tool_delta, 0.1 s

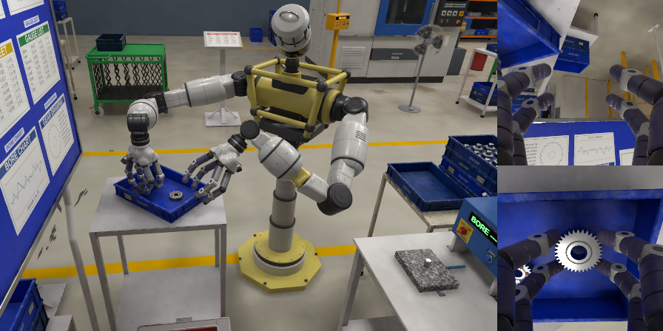R -475 1006 1544, 0 100 0, -82 0 57, 60, tips 30 -45 234, 29 40 234, -29 40 234, -29 -43 234. L -188 865 1312, -65 67 -37, 49 0 -87, 99, tips 29 63 235, 29 -62 235, -29 -63 235, -29 63 235. Camera 1063, 2 49 87, 100 -4 0

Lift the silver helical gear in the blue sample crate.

R478496497500500503485t499530491i500458484m500458485r500543485 L500500500500500500501t500500500i500500500m500500500r500500501
